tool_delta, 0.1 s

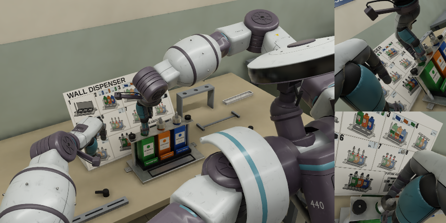R -91 702 1056, -2 100 -1, -4 1 100, 15, tips 21 33 153, 23 81 155, 9 55 80. L -222 659 885, 9 87 49, -18 50 -85, 27, tips 22 -25 153, 22 -91 155, 8 -54 92. Base. Camera 1671, -1 52 85, 100 2 0

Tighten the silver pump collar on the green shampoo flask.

R501499500498498551485t502512498i501488497m500500499 L500500500500500500499t500500500i500500500m500500500 B500500500
